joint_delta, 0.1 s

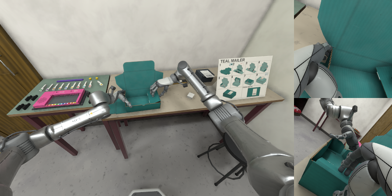R joints 52 29 -24 72 99 -85 -63, 695 -99 924, -4 34 -94, -12 93 34, 41, tips 14 23 134, 25 79 135, 7 82 136, -12 79 131. L joints 38 47 -52 111 31 -44 114, 673 84 913, 10 -83 -56, -93 -27 24, 104, tips 6 40 114, 24 -142 112, 7 -143 112, -11 -143 108. Torso joints 720. Base. Camera 138 -3 1424, 73 -3 -69, -5 -100 0

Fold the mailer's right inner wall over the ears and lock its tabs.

R499499499498498501498498t500501500i499499499m500498499r500499500 L493493500496476506497500t500499501i502503502m500501500r500500500 B500500500
